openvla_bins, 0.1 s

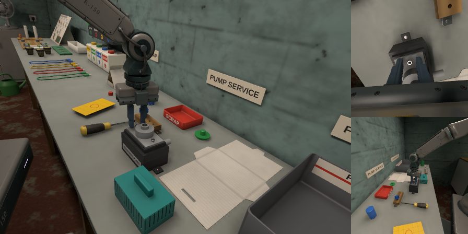R -116 17 602, -10 88 46, 88 -13 45, 24. Base. Camera 400, 10 -88 -46

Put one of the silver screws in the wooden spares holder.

128 128 128 128 128 128 1 128 128 128
